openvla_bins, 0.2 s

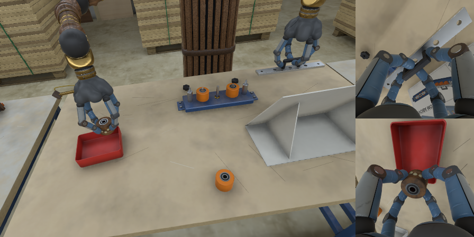R -261 23 734, 15 86 48, 52 -48 71, 49, tips 0 -34 177, 36 0 178, 0 34 177, -33 0 176. L 477 -237 847, 8 72 69, 99 -14 3, 73, tips 0 47 179, 14 0 166, -1 -46 179, -15 1 167. Base. Camera 612, -8 -72 -69

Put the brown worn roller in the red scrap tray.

112 136 124 128 128 128 44 128 128 128 128 129 128 128 128 128 128 127 129 128 128 128 128 128 128 76 128 128 128 128 128 128 128 128 128 128 128 128 128 128 128
